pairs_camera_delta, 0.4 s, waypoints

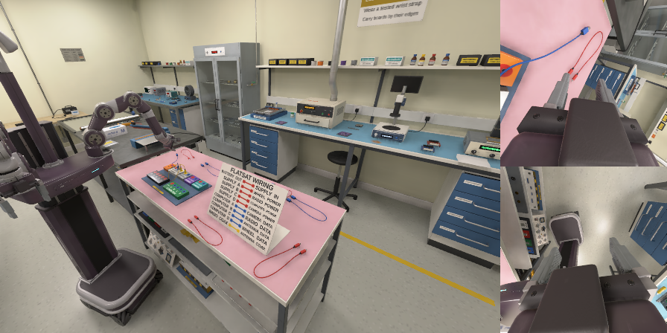R -829 149 786, 3 88 47, -36 45 -82, 94. L -594 -158 1637, 8 24 97, 16 -96 23, 52. Base. Camera 773, -3 -88 -47

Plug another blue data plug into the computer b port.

R: position x=+0 y=+0 z=+0 rotation rx=-0.1 ry=+0.0 rz=+0.0 | L: position x=-18 y=-25 z=+48 rotation rx=+4.1 ry=-16.5 rz=-36.9 | base forward=+0 left=+0 turn_left=+0.0
